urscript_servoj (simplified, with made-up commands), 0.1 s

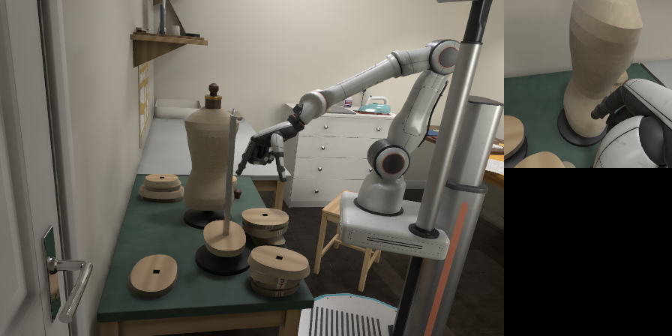R joints -9 -23 144 10 23 14, 472 136 199, 4 43 -90, 97 -25 -7, 97, tips 21 -15 175, 21 146 177, 9 61 105, -14 57 94, -31 56 84. Torso joints 445. Base. Camera 289 1287 608, 17 -93 -32, -98 -21 8
servoj([-0.1527, -0.3950, 2.5141, 0.1816, 0.3959, 0.2370])
rq_move(73)
set_thumb([0.021, -0.015, 0.175])
set_index([0.021, 0.146, 0.177])
set_middle([0.009, 0.061, 0.105])
set_ring([-0.014, 0.057, 0.094])
set_little([-0.031, 0.056, 0.084])
set_torso([0.445])
set_base([0.000, 0.000, 0.0000])

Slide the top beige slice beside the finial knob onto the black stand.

servoj([-0.0976, -0.3594, 2.4848, -0.0874, 0.3950, 0.5393])
rq_move(72)
set_index([0.021, 0.147, 0.177])
set_middle([0.009, 0.062, 0.105])
set_ring([-0.014, 0.057, 0.093])
set_little([-0.030, 0.056, 0.084])
set_base([0.000, 0.000, -0.0001])
